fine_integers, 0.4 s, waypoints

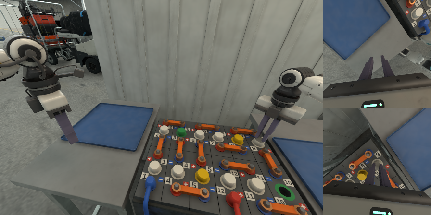R 494 -480 60, 0 0 -100, -89 -45 0, 14. L 500 241 151, 0 0 -100, -77 -64 0, 30. Base. Camera 158 -12 462, 83 -11 -54, -13 -99 0
49414,-47986,6029,-26723,16509,-29,1444,50000,24136,15147,-28424,13353,28,2950,0,0,0

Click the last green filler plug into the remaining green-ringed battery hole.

48656,-49093,7154,-26709,16508,-57,5044,49991,24146,15081,-28424,13351,13,2950,1,-7,0
